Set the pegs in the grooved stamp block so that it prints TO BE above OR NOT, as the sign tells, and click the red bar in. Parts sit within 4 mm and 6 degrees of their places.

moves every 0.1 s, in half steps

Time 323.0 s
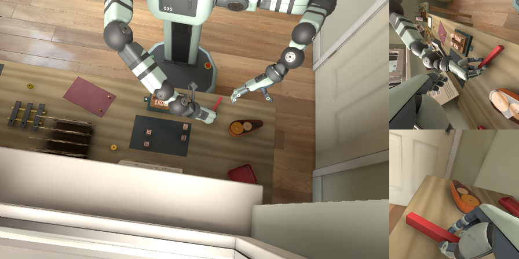C572 R539753347531585543584497446007t512525604i513553606m506536563r492534555e455683384 L569712343504583444600493498080t513529592i518393592m503392593r489392590e626677422

Rt500503500
Ri501496499
Rt501510497i502489496m500500498r500500499
Rt502516494i503482493m500500497r500500497
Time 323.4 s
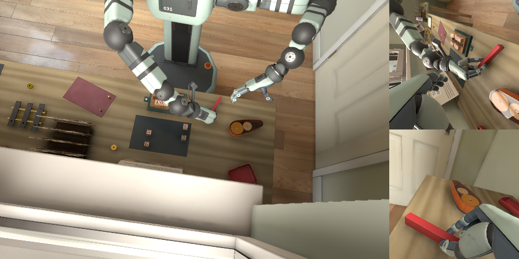C572 R539753347531585543584497446002t513528604i513549605m506536561r492534555e455683384 L569712343504583444600493498080t513529592i518393592m503392593r489392590e626677422

Rt502519493i503482492
Ri503481492m500500497
Rm500500497r500500498
R500488502t503518493i500482492r500500498
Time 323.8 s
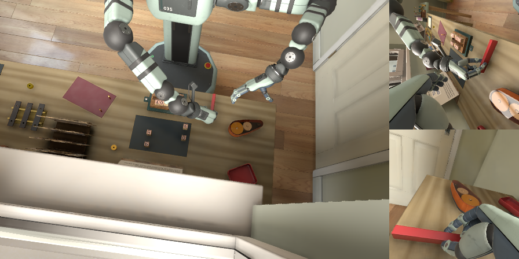C572 R539753347531585543584497446000t510529604i518547605m506536558r492534552e455683384 L569712343504583444600493498080t513529592i518393592m503392593r489392590e626677422

R498472502t506517493m500500497r500500498
R497454503498504500500t507516494i499485493r500500498
R495440505498510500500t507514495i501487494m500500497r500500498
R482434506498518502500i502488495r500501498
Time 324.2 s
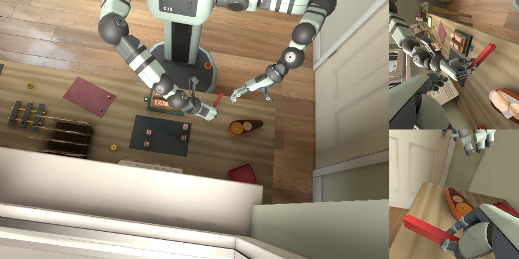C572 R538743347533585541581497441002t513528604i513548605m506537555r492534549e452676385 L569712343504583444600493498080t513529592i518393592m503392593r489392590e626677422

R465440511498528502500t504514495m500501498
R446456515498534502500t503516494i503485494r500501499
R431478518497536503500t502518493i503483493m500501499e427460523
R424492518497536503500i502482492r499501499
